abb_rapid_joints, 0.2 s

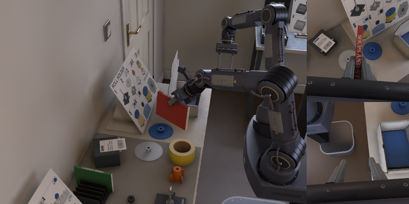R joints 33 10 -21 92 11 89 -144, 290 -444 218, 1 53 -85, 100 -3 0, 50. L joints -24 19 7 105 -39 29 14, 508 8 277, 58 -31 -76, -60 -79 -14, 13. Torso joints 476. Base. Camera 373 1238 1141, 14 -81 -57, -98 -17 0
T_ROB_R: MoveAbsJ [33.5,9.8,-20.9,91.6,11.2,88.5,-143.7], vmax, fine, tool0;
T_ROB_R: g_MoveTo 49.6;
T_ROB_L: MoveAbsJ [-24.4,18.9,7.1,105.4,-39.2,29.1,14.4], vmax, fine, tool0;
T_ROB_L: g_MoveTo 12.6;
Set_torso [475.8];
Set_base [0.0,0.0,0.0];

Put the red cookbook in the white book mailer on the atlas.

T_ROB_L: MoveAbsJ [-30.7,24.0,7.7,105.3,-43.6,26.7,17.7], vmax, fine, tool0;
T_ROB_L: g_MoveTo 0.4;
Set_base [0.0,0.1,0.0];
